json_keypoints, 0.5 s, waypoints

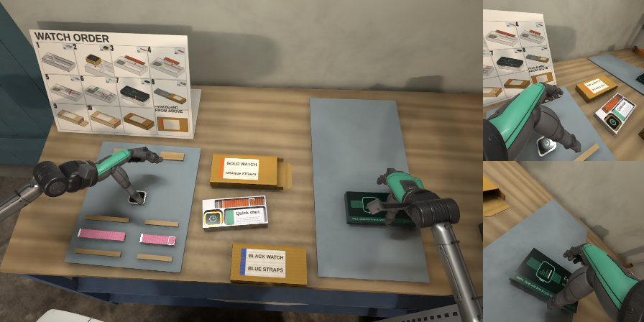R 532 -480 74, -1 -2 -100, 100 1 -1, 93, tips 15 -7 124, 21 101 125, 4 101 125, -12 101 122, -28 99 105. L 544 115 114, -14 -63 -76, -98 21 1, 96, tips 15 12 123, 21 -106 124, 4 -106 125, -13 -107 122, -28 -102 104. Base. Camera 186 -154 907, 47 4 -88, 6 -100 -2
{"right": {"points": [533.7, -477.6, 193.5, 475.7, -479.9, 74.1, 589.2, -479.2, 73.0], "thumb": [15.2, -7.2, 124.3], "index": [20.5, 101.2, 125.4], "middle": [4.3, 101.3, 125.1], "ring": [-12.1, 101.2, 121.6], "little": [-27.8, 99.0, 105.1]}, "left": {"points": [560.9, 191.0, 205.6, 487.0, 127.1, 114.8, 600.5, 102.8, 113.9], "thumb": [15.0, 12.4, 123.0], "index": [21.4, -105.9, 123.8], "middle": [3.9, -105.6, 125.0], "ring": [-12.8, -107.0, 121.6], "little": [-28.0, -101.8, 103.7]}, "base": [0.0, 0.0, 0.000]}

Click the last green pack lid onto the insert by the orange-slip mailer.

{"right": {"points": [531.2, -484.9, 148.9, 473.8, -484.8, 29.3, 587.1, -483.1, 28.6], "thumb": [15.2, -7.7, 123.9], "middle": [4.3, 101.5, 125.1], "ring": [-12.2, 101.5, 121.6], "little": [-28.2, 101.0, 104.0]}, "left": {"points": [560.8, 191.0, 205.5, 487.1, 127.1, 114.7, 600.5, 102.8, 113.9], "thumb": [15.4, 12.3, 122.4], "index": [21.1, -105.4, 123.9], "middle": [3.8, -105.9, 124.9], "ring": [-12.5, -106.8, 121.5], "little": [-28.4, -104.4, 101.8]}}
